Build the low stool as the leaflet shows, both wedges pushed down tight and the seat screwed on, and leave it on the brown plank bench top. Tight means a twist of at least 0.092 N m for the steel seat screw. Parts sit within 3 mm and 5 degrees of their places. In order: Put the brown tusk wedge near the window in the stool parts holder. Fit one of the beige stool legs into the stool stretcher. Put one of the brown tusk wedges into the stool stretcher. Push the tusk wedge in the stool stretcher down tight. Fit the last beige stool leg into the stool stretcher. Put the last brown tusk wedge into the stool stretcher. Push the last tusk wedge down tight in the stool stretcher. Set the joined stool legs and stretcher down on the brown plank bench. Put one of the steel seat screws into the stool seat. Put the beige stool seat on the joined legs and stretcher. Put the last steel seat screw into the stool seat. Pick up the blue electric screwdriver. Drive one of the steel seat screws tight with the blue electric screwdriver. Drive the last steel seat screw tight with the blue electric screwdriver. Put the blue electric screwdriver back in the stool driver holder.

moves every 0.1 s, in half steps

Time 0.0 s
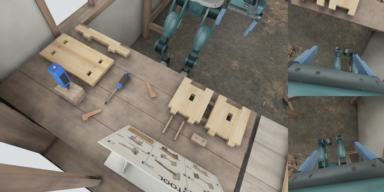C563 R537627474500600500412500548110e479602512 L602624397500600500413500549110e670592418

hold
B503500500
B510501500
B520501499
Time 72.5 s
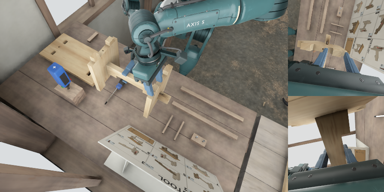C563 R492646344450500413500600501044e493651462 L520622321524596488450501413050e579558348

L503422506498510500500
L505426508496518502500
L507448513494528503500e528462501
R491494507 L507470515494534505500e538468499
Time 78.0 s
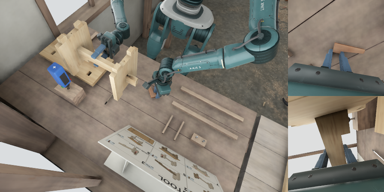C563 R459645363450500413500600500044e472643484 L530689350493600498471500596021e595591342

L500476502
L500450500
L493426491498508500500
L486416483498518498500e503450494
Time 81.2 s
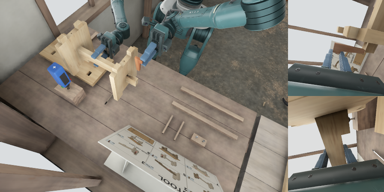C563 R459646363450500413500600500044e472643484 L508619344445513417507599511021e578565347

L475504488479500512500e476536506
L485516493489500507500e490546501
L496514496494500503500e500534498
L500506500e500514500
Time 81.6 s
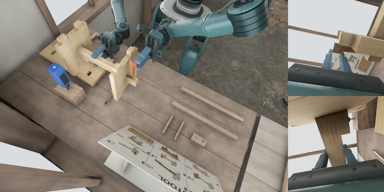C563 R459646363450500413500600500044e472643484 L504621342445501416501600500021e574573347

hold
R500494502
L500500502500500502500
L493506507502502504500e506520495
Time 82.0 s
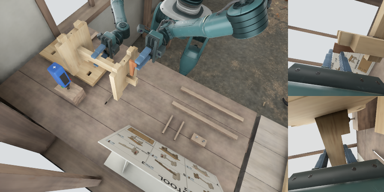C563 R459645363450500413500600500044e472643485 L504622342445500416500600500021e574573347

L485514509503504506500e506540497
L487518507503504506500e506538497
L493516507e504532500
L498512504e510528497
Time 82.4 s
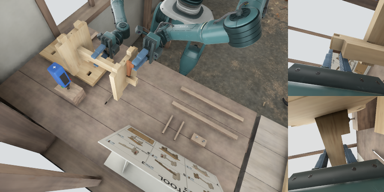C563 R459646363450500413500600500044e472643485 L501625344443500418497600502021e576580347

L500512502e506524499
hold
L500502502
hold
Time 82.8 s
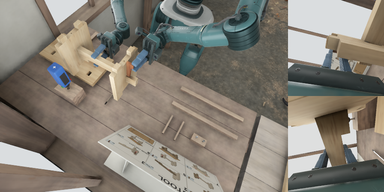C563 R459645363450500413500600500044e472643485 L501626344443500418497600502021e576583347

hold
L500516502e506522499
L498532502e510544501
L498540502e516558503
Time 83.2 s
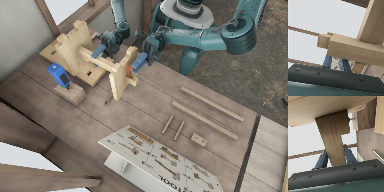C563 R459646363450500413500600500044e472643485 L501630344443500418497600502021e577588347

L498540502e514554505
L498534504e511544507
L498524504e509532505
L498520504e507526505
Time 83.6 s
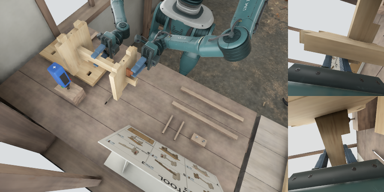C563 R459646363450500413500600500044e472643485 L500637345444499417497600502021e580597348

L498518502e507524505
L500510502
L502504502500500500514
L500498502500500500506
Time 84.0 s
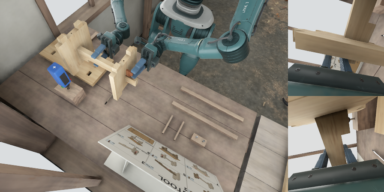C563 R459646363450500413499600500044e472643485 L500639345444499417496600502027e581601349

hold
hold
L502500502
L507500509
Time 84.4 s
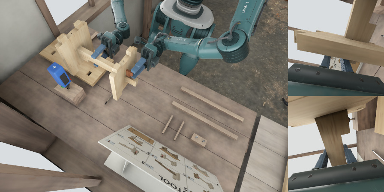C563 R459646363451500413499600500044e472643485 L500639345444499417497600502027e580601349

L514500517e512516501
L516502521e516522501
L514504519502500500540e514522503
L507506513500500500540
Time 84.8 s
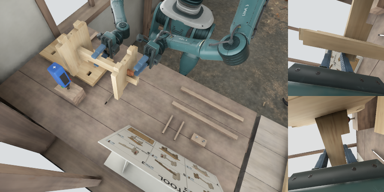C563 R459646363451500413499600500044e472643485 L503639348444500417496600502030e583604349

L503510508500500500540
L498516504500500498540
L496518504502500498540
R504492500495500494490 L496518504502500498540
